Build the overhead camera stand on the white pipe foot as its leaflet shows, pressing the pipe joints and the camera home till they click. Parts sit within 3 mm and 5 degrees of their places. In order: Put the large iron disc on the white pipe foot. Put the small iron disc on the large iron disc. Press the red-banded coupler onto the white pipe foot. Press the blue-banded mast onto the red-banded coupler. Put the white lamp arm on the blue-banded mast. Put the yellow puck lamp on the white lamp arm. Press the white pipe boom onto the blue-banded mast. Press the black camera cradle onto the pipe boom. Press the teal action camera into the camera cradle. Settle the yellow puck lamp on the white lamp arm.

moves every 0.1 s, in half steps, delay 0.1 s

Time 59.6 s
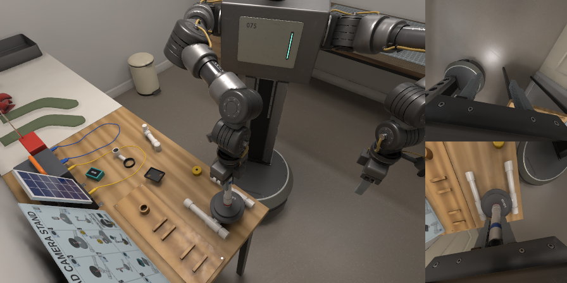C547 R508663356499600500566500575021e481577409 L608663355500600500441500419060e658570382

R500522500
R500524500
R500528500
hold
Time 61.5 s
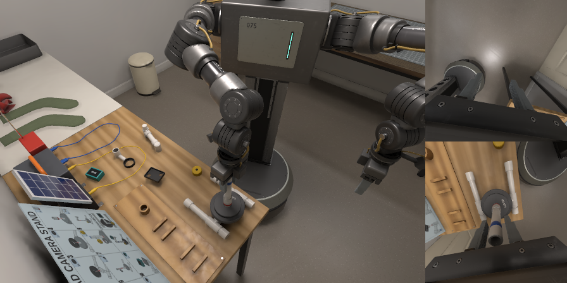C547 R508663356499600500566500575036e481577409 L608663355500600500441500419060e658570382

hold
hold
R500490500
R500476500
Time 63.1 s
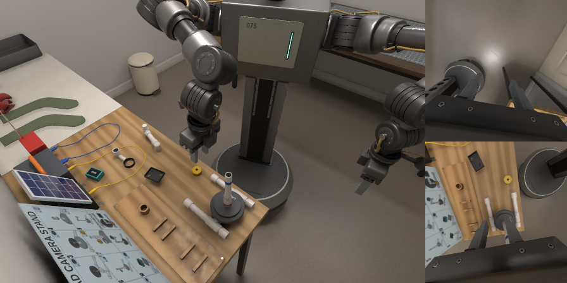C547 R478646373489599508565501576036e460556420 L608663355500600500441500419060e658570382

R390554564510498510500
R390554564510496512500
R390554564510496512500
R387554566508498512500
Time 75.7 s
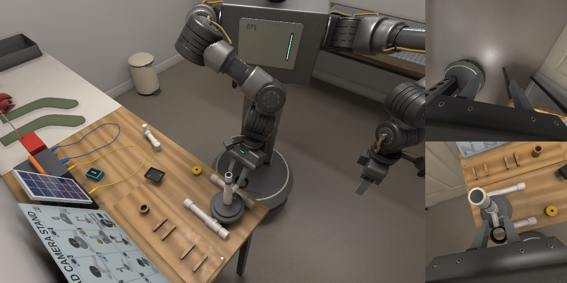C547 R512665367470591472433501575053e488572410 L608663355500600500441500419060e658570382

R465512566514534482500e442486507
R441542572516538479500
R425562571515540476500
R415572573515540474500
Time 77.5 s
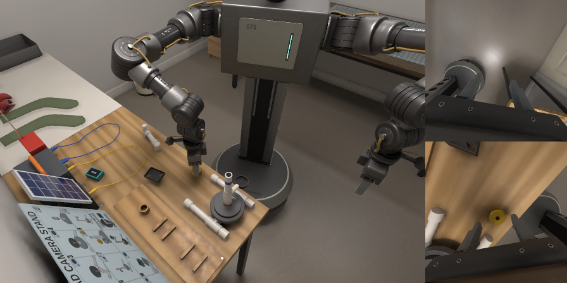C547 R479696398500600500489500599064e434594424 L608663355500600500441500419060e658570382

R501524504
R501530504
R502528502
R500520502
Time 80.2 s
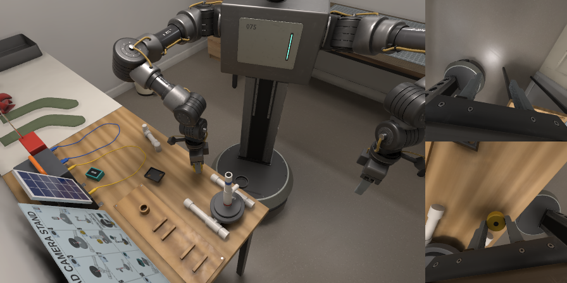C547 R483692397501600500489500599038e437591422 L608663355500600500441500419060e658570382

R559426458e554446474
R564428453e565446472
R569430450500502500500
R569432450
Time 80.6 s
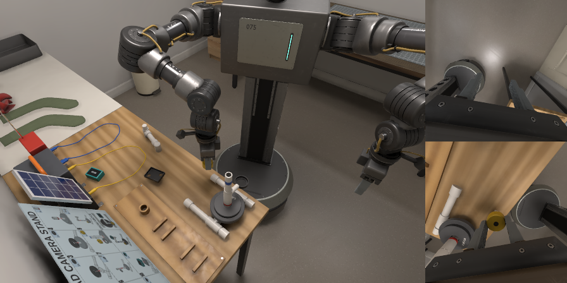C547 R494677388500600500490500600038e449580417 L608663355500600500441500419060e658570382

R569438450500504500500
R571448449
R571462449
R564486455500502500500
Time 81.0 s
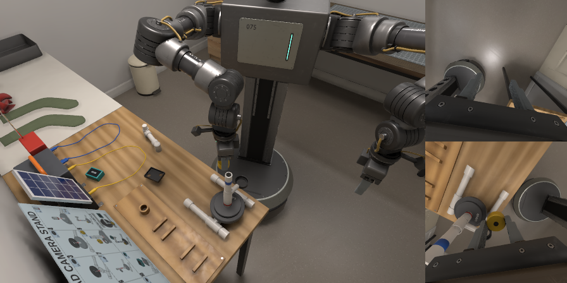C547 R509665378500600500492500600038e465575412 L608663355500600500441500419060e658570382

R554508464
R540524471
R526528481
R512526490
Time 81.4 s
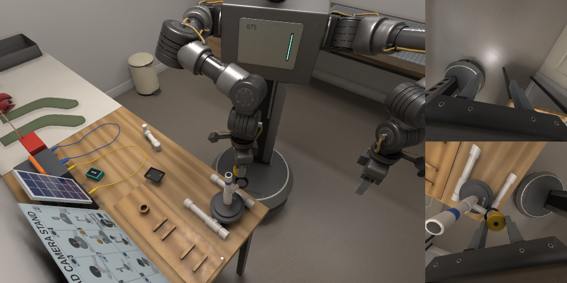C547 R520668370500600501493499600038e477578409 L608663355500600500441500419060e658570382

R505520497
R500512500
hold
R498500500500502500500
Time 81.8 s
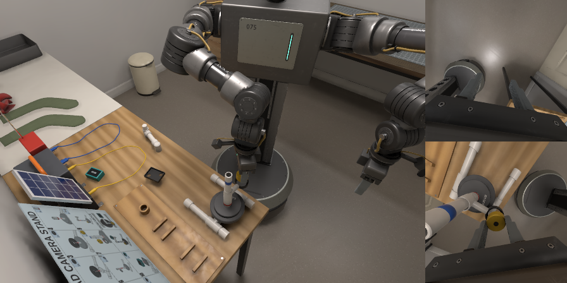C547 R520671370500600500493500600038e477581409 L608663355500600500441500419060e658570382

hold
hold
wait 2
R500502500498500502500
R500506498497500504500
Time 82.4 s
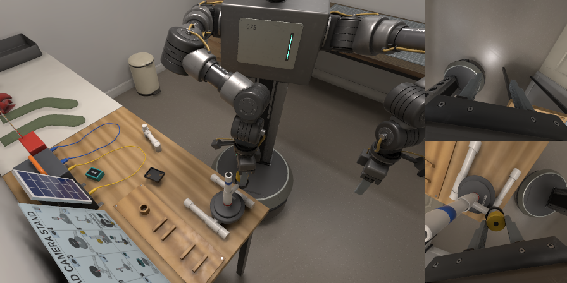C547 R520671370500600500494500600038e477581409 L608663355500600500441500419060e658570382

R500512498497500504500
R501514496495500503500
R500516498495500503500e511502498
R500514500
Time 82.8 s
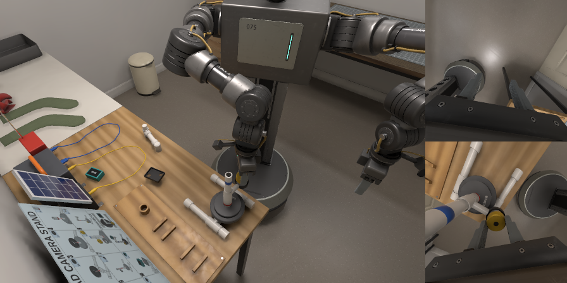C547 R520673369498600497494503600038e479582408 L608663355500600500441500419060e658570382

R498512500
R498512502
R498512502
R500510502
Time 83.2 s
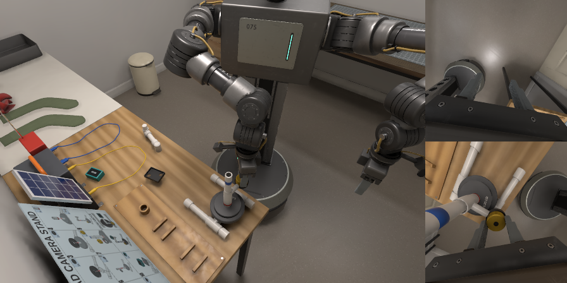C547 R520676369497600497494503600038e479583408 L608663355500600500441500419060e658570382

R500504502
hold
hold
hold
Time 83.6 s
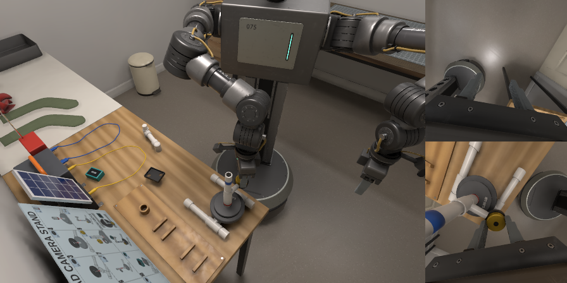C547 R520677369497600497494503600038e479583408 L608663355500600500441500419060e658570382

R500500500500500500516
hold
hold
hold
hold
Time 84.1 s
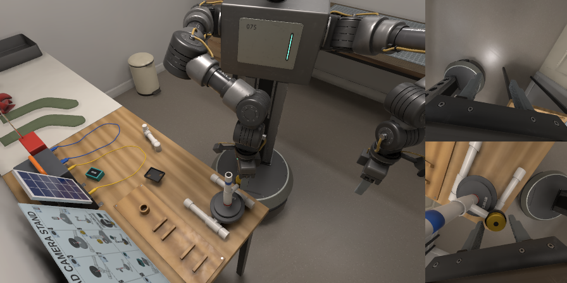C547 R520677369497600497494503600054e479583408 L608663355500600500441500419060e658570382

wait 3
R500490502
R498480502
R493464505500502500500
R486454511502506500497
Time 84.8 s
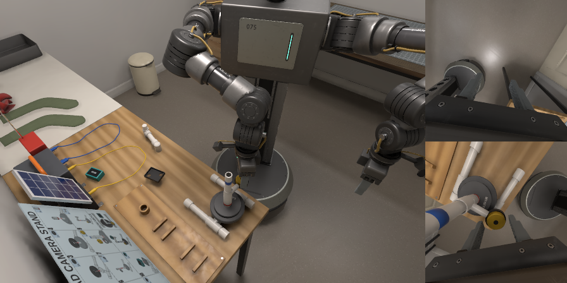C547 R519672370497600497495503600054e478581409 L608663355500600500441500419060e658570382

R469448523502512500500e460458515
R450450535500518498500e442442523
R429464551500524498500
R413480562502528498500
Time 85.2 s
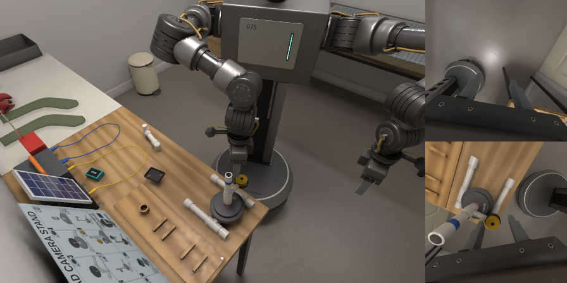C547 R510663376497600497506503600051e467571413 L608663355500600500441500419060e658570382

R399498570502532498500
R394510575502534498500e385504547
R393522577502536498500e388510554
R393526577502536498500
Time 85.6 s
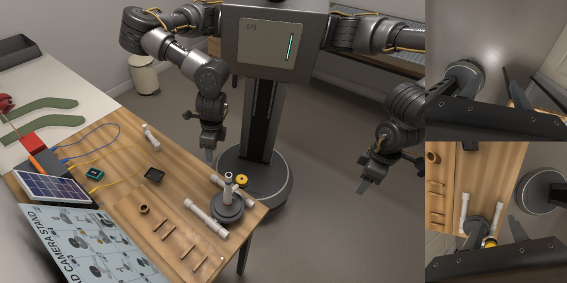C547 R489665391498600498529502596051e443572422 L608663355500600500441500419060e658570382

R393528577502536500500
R393530577500534500500
R393532577500534498500e402526583
R393532577500534498500e407524592
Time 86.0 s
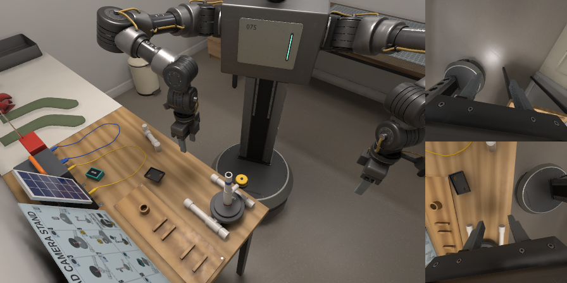C547 R465672409499600499555501584051e422577437 L608663355500600500441500419060e658570382

R396530576502534498500e416524596
R398530576502534498500e423528603
R403532571500532500500e433530603
R413534562500530500500e447530596
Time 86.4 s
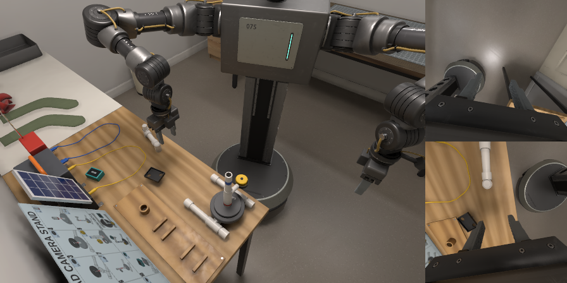C547 R445678423500600499573501569051e406582458 L608663355500600500441500419060e658570382

R429534551500524500500
R446528538500518500500
R467522524500510500500
R484516511500506500500
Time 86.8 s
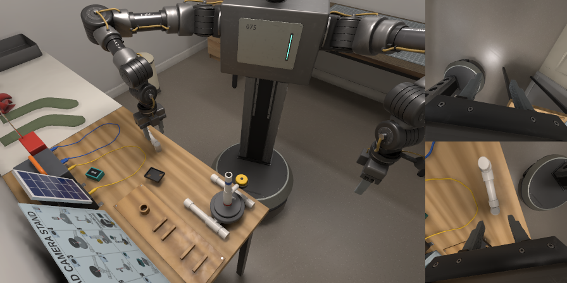C547 R435683430500600499580500560051e399588472 L608663355500600500441500419060e658570382

R493508503
hold
hold
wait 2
R502508502
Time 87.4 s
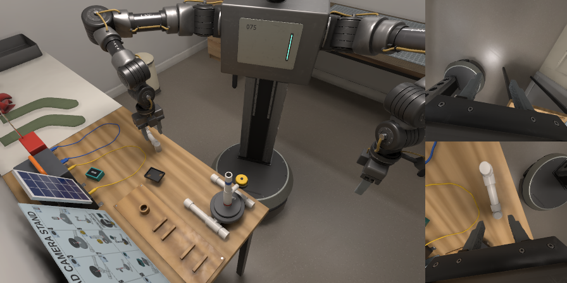C547 R434684431500600499581500559051e399588473 L608663355500600500441500419060e658570382

R502518502502500500500
R502536502
R502548502
R502560502
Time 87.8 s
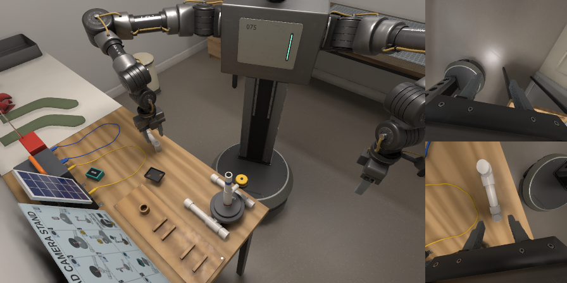C547 R434691431500600501580500559051e399592471 L608663355500600500441500419060e658570382

R500560502
R500548502
R500530502
R500514500
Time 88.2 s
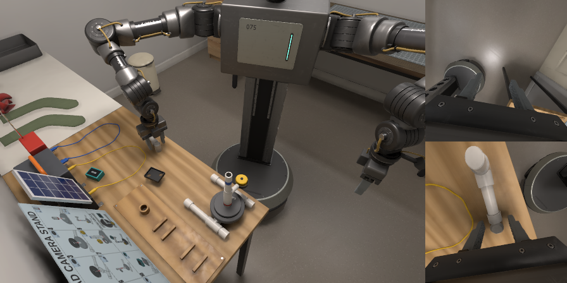C547 R434701431500600501581500559051e400598469 L608663355500600500441500419060e658570382

hold
hold
R500498500500500500460
R500500500500500500460
R500500500500500500460
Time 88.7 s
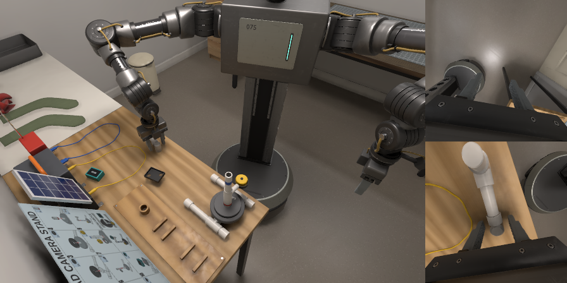C547 R434701431500600500581500559049e400599469 L608663355500600500441500419060e658570382

R500500500500500500460
hold
hold
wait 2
R502490500
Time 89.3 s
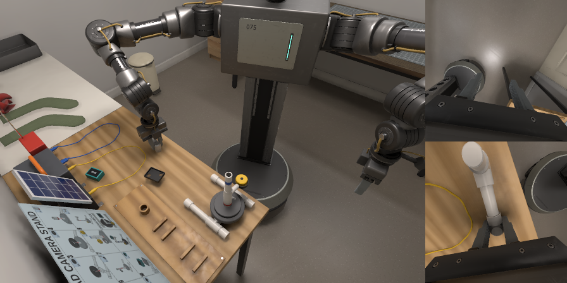C547 R434701431500600500581500559027e400599469 L608663355500600500441500419060e658570382

R502480500
R505468495
R513456486500498500500
R525442474
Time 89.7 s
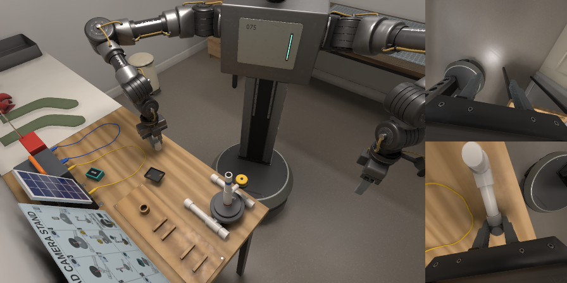C547 R436694430500600500580500560027e400596469 L608663355500600500441500419060e658570382

R538434461500496500500
R551436449502496500500
R560438440502494500500
R566442431500494500500e551454418
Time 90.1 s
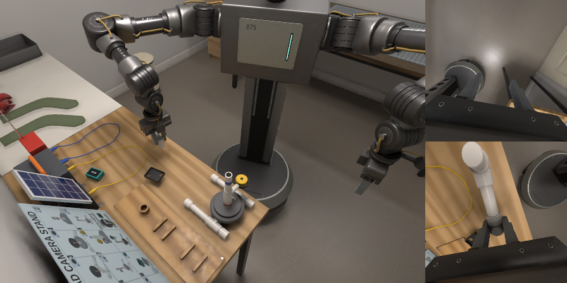C547 R447681419500600500578500562027e405588458 L608663355500600500441500419060e658570382

R569444430500494500500
R569444430500494500500
R571444430500494500500e565452429
R569444428500494500500e574438433
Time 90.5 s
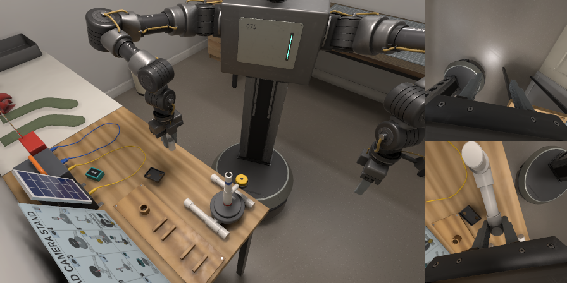C547 R461670404500600500576500566027e417578442 L608663355500600500441500419060e658570382

R569444428500494500500e575444439
R569444430e574460445
R571444430500494500500e575464449
R569444430500494500500e578462454
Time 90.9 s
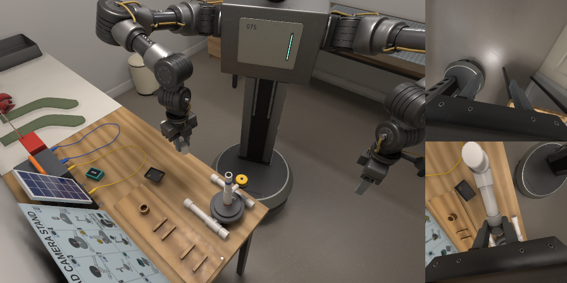C547 R473660391500600501573500568027e432569431 L608663355500600500441500419060e658570382

R569446430500494500500e590450458
R571446428498494500500e595450463
R571448426498494500500
R571452426500494500500
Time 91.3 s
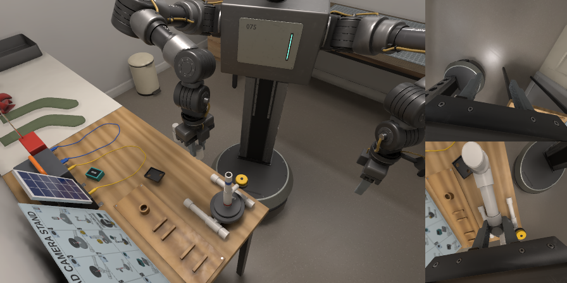C547 R488649377500600501570500571027e451560423 L608663355500600500441500419060e658570382

R571456426500494500500
R566466431
R561476438498496502500
R548486450498496502500
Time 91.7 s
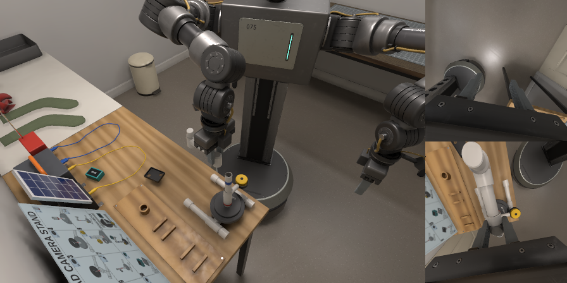C547 R502641362500600501568499573027e472559416 L608663355500600500441500419060e658570382

R535494464
R521500478500498500500
R508506489
R503504496
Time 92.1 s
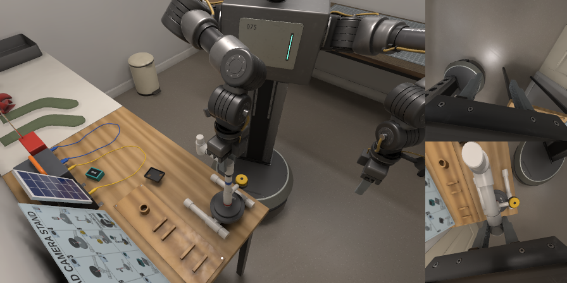C547 R507641357499600501567500575027e482561414 L608663355500600500441500419060e658570382

hold
hold
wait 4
R500502502
R500506502
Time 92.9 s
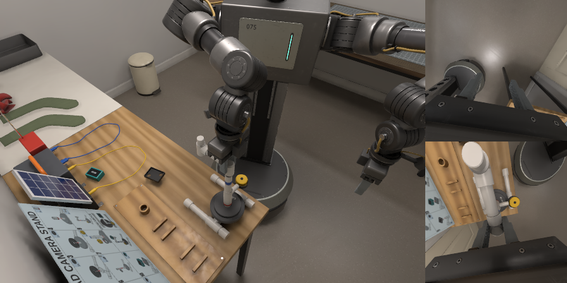C547 R507641357500600501567500575027e482561414 L608663355500600500441500419060e658570382

R498510502
R498512502
R498512500
R500512500
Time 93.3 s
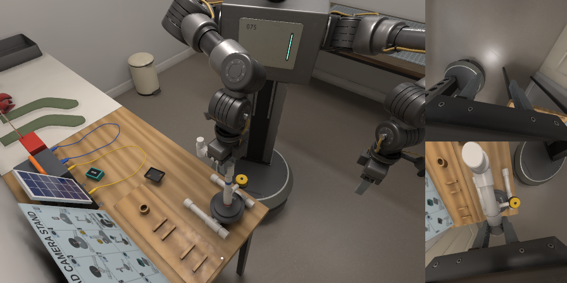C547 R507643357500600501567500575027e482563413 L608663355500600500441500419060e658570382

R500512500
R500514502
R500512502
R500508502
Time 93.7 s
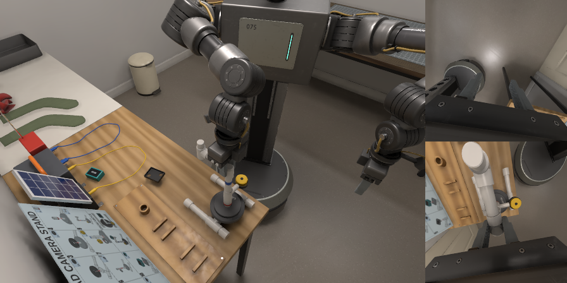C547 R507647357500600501567500575027e481564413 L608663355500600500441500419060e658570382

hold
R500500500
hold
hold
hold
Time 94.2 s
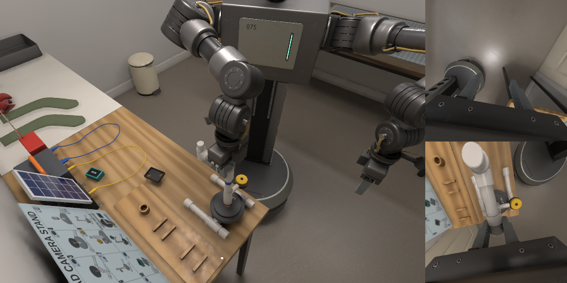C547 R507647357500600501567500575027e481565412 L608663355500600500441500419060e658570382

R500504500
R500510500
R500518502
R500522502
R500524502
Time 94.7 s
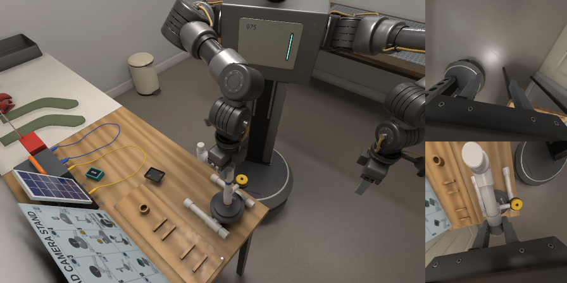C547 R507649357500600500567500574027e480566412 L608663355500600500441500419060e658570382

R500528500500498500500
R500528500
hold
hold
R500518500
